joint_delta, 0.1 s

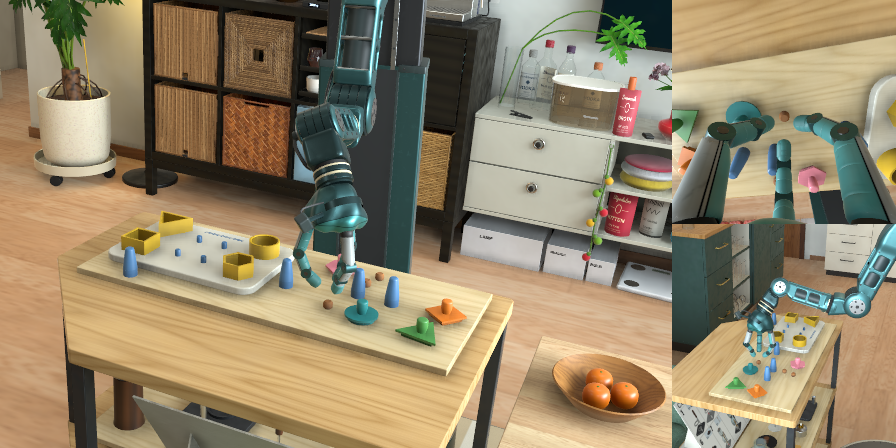R joints 3 15 90 25 -72 138, 528 -3 63, 4 0 -100, -80 -60 -4, 28, tips 0 -22 153, 19 11 152, -19 11 152. Torso joints 702. Base. Camera 1721 159 647, -92 -12 -38, -16 98 7

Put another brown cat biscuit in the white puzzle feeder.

R500500494501504497501t500500500i501500500m500500499 B500500500
